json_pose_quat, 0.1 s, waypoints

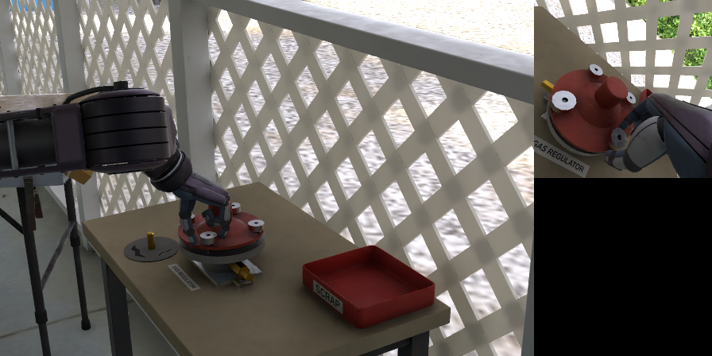R 455 -282 85, 0 0 -100, 91 -42 0, 20, tips 13 16 105, 12 62 105, 5 37 62, -8 34 55, -18 34 49. Base. Camera -300 -1114 613, 68 64 -36, 67 -74 -3
{"arm": {"position": [0.455, -0.282, 0.085], "rotation": [0.002, 0.844, 0.537, 0.000], "gripper": 0.020, "thumb": [0.013, 0.016, 0.105], "index": [0.012, 0.062, 0.105], "middle": [0.005, 0.037, 0.062], "ring": [-0.008, 0.034, 0.055], "little": [-0.018, 0.034, 0.049]}, "base": [0.000, 0.000, 0.000]}

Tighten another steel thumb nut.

{"arm": {"position": [0.456, -0.281, 0.084], "rotation": [0.001, 0.766, 0.643, 0.004], "gripper": 0.021, "thumb": [0.012, 0.016, 0.105], "little": [-0.018, 0.033, 0.050]}, "base": [0.000, 0.000, 0.001]}
